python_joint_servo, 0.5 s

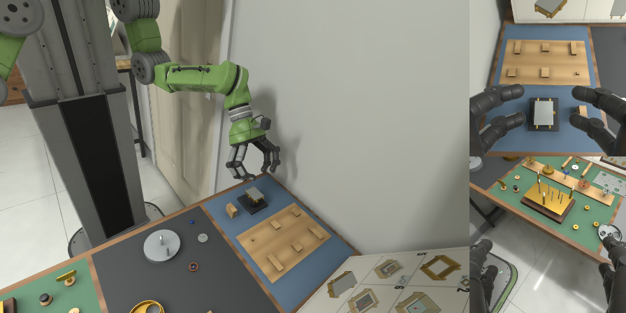R joints 86 -32 57 79 108 -152 54, 255 -445 139, 61 28 -74, 46 -89 5, 126, tips 18 -74 147, 18 74 147, -18 74 147, -18 -74 147. L joints 12 -30 35 102 35 -81 95, 502 237 115, 64 -6 -76, -10 -100 0, 51, tips 18 33 134, 18 -33 135, -18 -33 135, -18 34 135. Torso joints 828. Base. Camera 769 -153 527, -54 58 -61, 66 74 12
right.servo_j([1.508, -0.566, 0.998, 1.385, 1.880, -2.659, 0.941])
right.gripper.move(0.126)
right.move_thumb(0.018, -0.074, 0.147)
right.move_index(0.018, 0.074, 0.147)
right.move_middle(-0.018, 0.074, 0.147)
right.move_ring(-0.018, -0.074, 0.147)
left.servo_j([0.210, -0.531, 0.605, 1.787, 0.614, -1.410, 1.653])
left.gripper.move(0.051)
left.move_thumb(0.018, 0.033, 0.134)
left.move_index(0.018, -0.033, 0.135)
left.move_middle(-0.018, -0.033, 0.135)
left.move_ring(-0.018, 0.034, 0.135)
torso.move(0.828)
base.move(0.000, 0.000, 0.000)

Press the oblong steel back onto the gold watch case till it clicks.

right.servo_j([1.508, -0.582, 1.031, 1.365, 1.874, -2.653, 0.933])
left.servo_j([0.204, -0.565, 0.634, 1.868, 0.641, -1.506, 1.711])
left.gripper.move(0.070)
left.move_thumb(0.018, 0.043, 0.145)
left.move_index(0.018, -0.043, 0.145)
left.move_middle(-0.018, -0.043, 0.145)
left.move_ring(-0.018, 0.043, 0.145)
torso.move(0.826)
